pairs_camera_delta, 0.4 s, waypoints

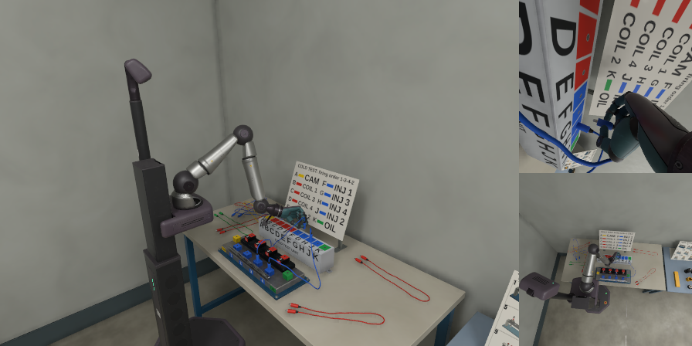R 223 255 1530, 68 56 -47, 68 -26 68, 2, tips 18 34 106, 19 56 108, 6 45 62, -10 43 56, -22 42 51. Base. Camera 903, -4 -95 -32

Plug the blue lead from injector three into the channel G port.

position x=+4 y=+4 z=+5 rotation rx=+0.1 ry=-0.1 rz=-0.1 grip=-2 thumb thumb_x=+0 thumb_y=+9 thumb_z=-5 index index_x=+2 index_y=-9 index_z=-5 middle middle_x=+0 middle_y=+0 middle_z=+0 ring ring_x=+0 ring_y=+0 ring_z=-1 little little_x=+0 little_y=+0 little_z=+0 | base forward=+0 left=+0 turn_left=+0.0
